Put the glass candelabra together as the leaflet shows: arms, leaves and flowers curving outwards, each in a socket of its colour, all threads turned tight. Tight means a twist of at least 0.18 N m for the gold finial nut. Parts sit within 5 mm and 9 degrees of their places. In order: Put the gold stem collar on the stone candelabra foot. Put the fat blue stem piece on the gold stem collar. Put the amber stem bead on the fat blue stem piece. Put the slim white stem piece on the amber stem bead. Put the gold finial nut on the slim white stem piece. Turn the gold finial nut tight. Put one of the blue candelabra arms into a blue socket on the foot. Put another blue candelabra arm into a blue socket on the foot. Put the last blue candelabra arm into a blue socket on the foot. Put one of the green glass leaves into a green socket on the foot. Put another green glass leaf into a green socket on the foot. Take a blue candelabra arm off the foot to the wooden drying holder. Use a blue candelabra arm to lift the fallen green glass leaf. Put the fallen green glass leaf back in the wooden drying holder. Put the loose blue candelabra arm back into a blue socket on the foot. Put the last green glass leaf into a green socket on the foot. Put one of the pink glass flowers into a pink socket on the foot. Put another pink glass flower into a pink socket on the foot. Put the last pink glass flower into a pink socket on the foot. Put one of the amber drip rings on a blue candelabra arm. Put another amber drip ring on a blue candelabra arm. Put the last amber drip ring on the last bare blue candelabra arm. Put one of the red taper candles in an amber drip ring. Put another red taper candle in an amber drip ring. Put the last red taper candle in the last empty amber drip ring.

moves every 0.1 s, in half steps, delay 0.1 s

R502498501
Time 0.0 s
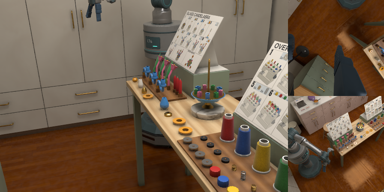C521 R421557751499600499576500434090e487454809

B501499501
B503498503
B506496505
B509494508
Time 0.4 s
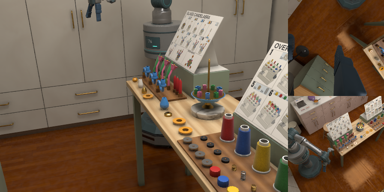C521 R421557750500600499576500435090e486454808

B511491511
B514488514
B518486517
B521485520
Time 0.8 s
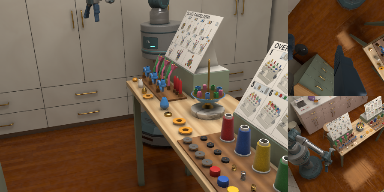C521 R418557745500600499578500437090e483454806

B524483523
B526480525
B529478528
B532476531
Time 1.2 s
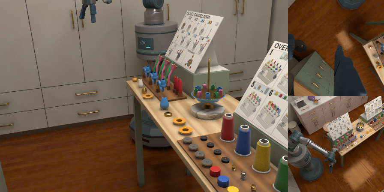C521 R413557733500600499583500444090e472454798

B535475533
B538473535
B540471538
B542469541
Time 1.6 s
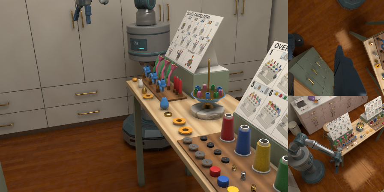C521 R408557716500600499588500452090e460454787

B545468543
B547466544
B549465546
B551463548
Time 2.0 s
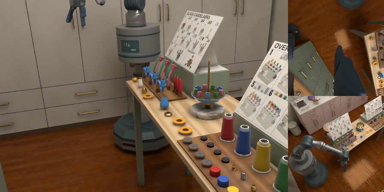C521 R404557696500600499593500463090e447454772

B554462550
B556461552
B557460554
B559459555
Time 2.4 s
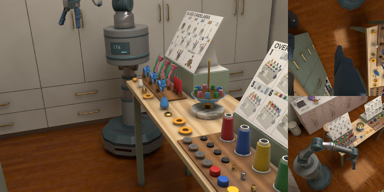C521 R402557671500600499597500477090e433454752

B560458557
B562457558
B563456559
B564456559
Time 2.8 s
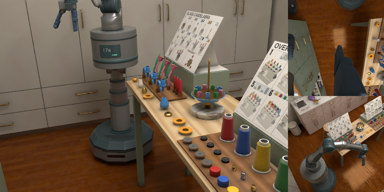C521 R405557643500600499600500493090e422454729

B565455561
B566454562
B567454562
B567454562
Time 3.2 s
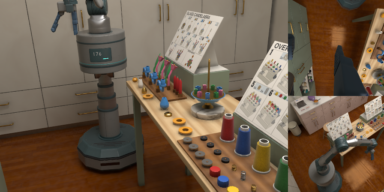C521 R412557614500600499599500511090e415454701

B567454563
B568453564
B568453563
B568453563
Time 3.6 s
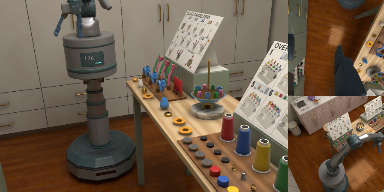C521 R425557586500600499596500528090e412454673

B567454563
B567454563
B567454562
B566454562
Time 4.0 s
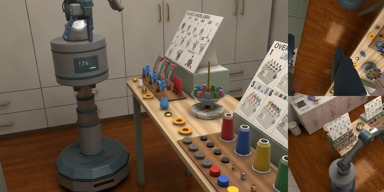C521 R440557564500600499590500543090e414454651

B565455561
B564455560
B564456559
B562457558
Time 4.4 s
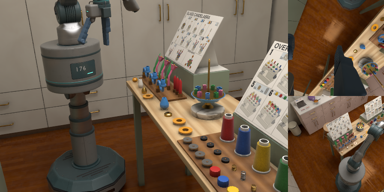C521 R464557540500600499581500559090e422454617

B561458557
B559458555
B558459554
B556461553
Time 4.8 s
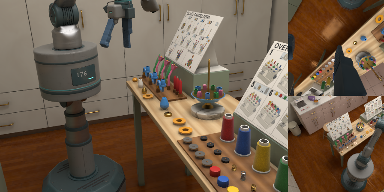C521 R486557524500600500570500571090e432454594

B554462551
B552463549
B550464547
B548466545
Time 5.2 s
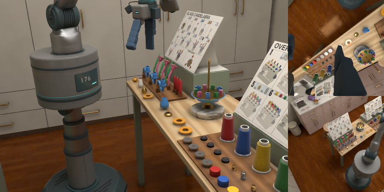C521 R505557515500600500561500579090e441454579

B545468543
B543469541
B541471539
B538472536
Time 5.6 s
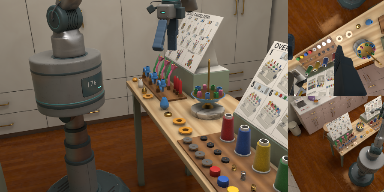C521 R526557507501600500550500587090e457454560

B535474533
B533476531
B530478529
B527480526
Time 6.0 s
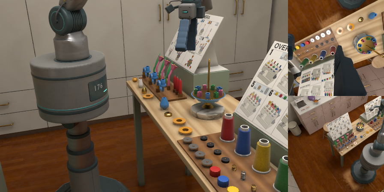C521 R540557504501600500543500590090e465454552

B524482523
B522484521
B519486518
B516488515
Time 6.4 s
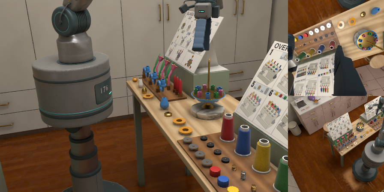C521 R552557502501600500536500593090e475454544

B512490512
B509493509
B507495506
B504497504
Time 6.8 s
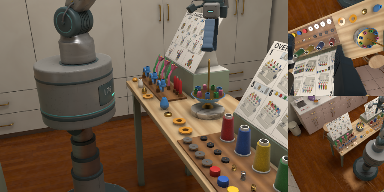C521 R556557501501600500534500594090e479454541

hold
hold
hold
hold
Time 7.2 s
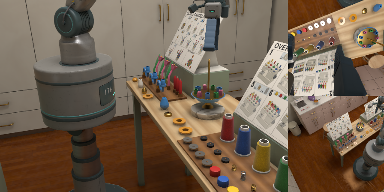C521 R557557501501600500533500594090e479454541

hold
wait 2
Re502510499
R498496501e498516501
Re498522501
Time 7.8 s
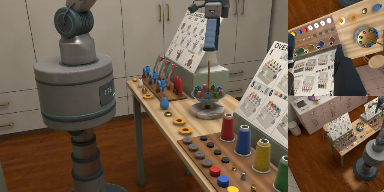C521 R557558501501600500533500594090e479455541

R499494502e497522503
Re497526503
Re495530504
Re494534502
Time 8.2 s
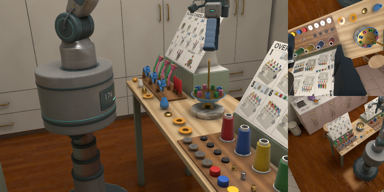C521 R557557501501600500533500594090e477458542

Re494536502
Re496538501
R498496501e496540501
Re496542501
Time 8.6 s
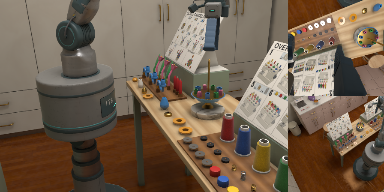C521 R557557501501600500533500594090e475466543

Re496542501
Re498542501
Re498542501
Re500544500
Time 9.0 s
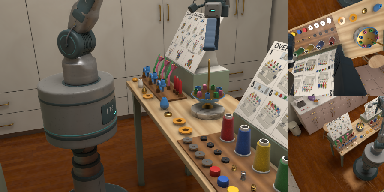C521 R557557501501600500533500594090e473474544

Re500544500
R498498501e502544499
Re502544499
Re502546499
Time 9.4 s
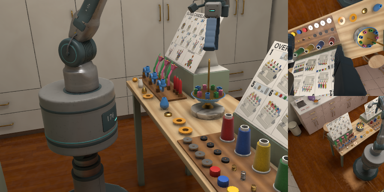C521 R557557501501600500533500594090e472482544

Re504546499
R499498502e504540499
Re506532498
R499500502e506524498
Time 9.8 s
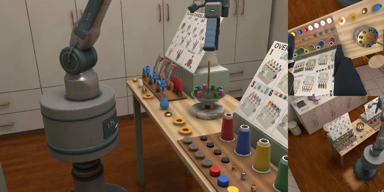C521 R557557501501600500533500594090e472489545

Re506520498
hold
hold
hold
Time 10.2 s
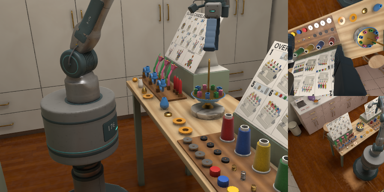C521 R557557501501600500533500594090e472491545

hold
R491514511499492496500
R482530526500482492500
R470552546500466485500
R459572562501454481500
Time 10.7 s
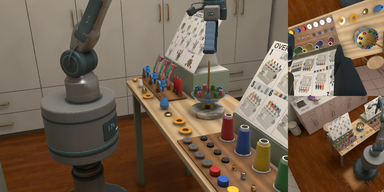C521 R555562504504600500525499597090e466488548

R452586572502446479500
R449590575504444478500
R449592577508442477500
R448594579510442478466
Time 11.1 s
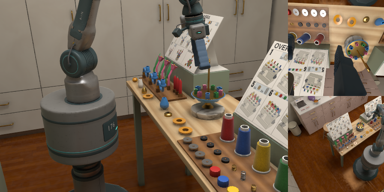C521 R546579519518598505487497599090e453482555

R448594579513442480500
R446592580515442479500
R446592580517442480500
R444590581518440484500
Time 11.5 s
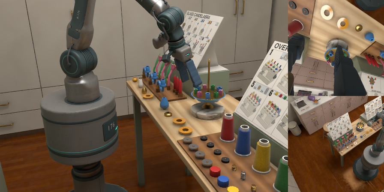C521 R536599535527593523448494585056e452481554

R444590581519440486500
R446588580521442488500
R448580573520448490500
R456570563517454493500
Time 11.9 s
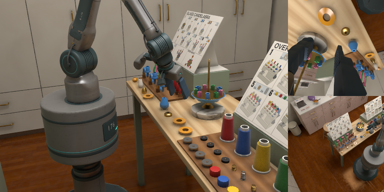C521 R525618551522586545418491556056e463487548

R466550547513466496500
R476532532510476497500
R487514514
R493504506
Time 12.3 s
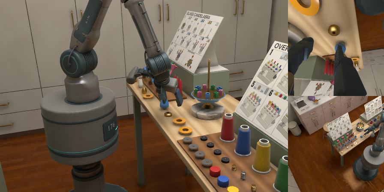C521 R519628559513582556407490536056e471491544

hold
hold
hold
hold
hold
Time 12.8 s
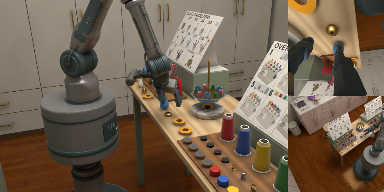C521 R519628560513582556407490536056e471491544

R498496501
hold
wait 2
R498518501500500500489
R496538501
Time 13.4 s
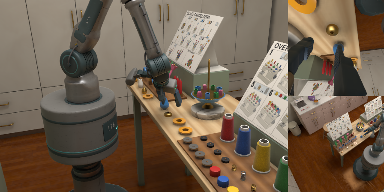C521 R519628559513582556407490536056e472492544

R496548501
R496542501500498500500
R498534501
R500528500500500500500
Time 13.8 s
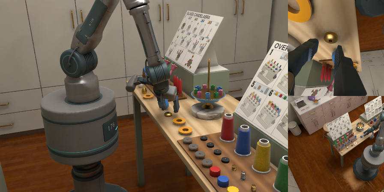C521 R518637560512582557407489535045e479497540

R500516500
R500504500500500500481
hold
hold
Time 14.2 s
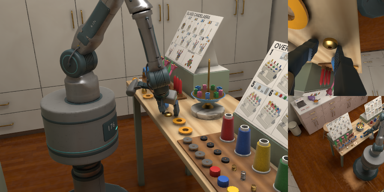C521 R519640559512581557407490535045e481499539

R496500501
hold
hold
R498496501
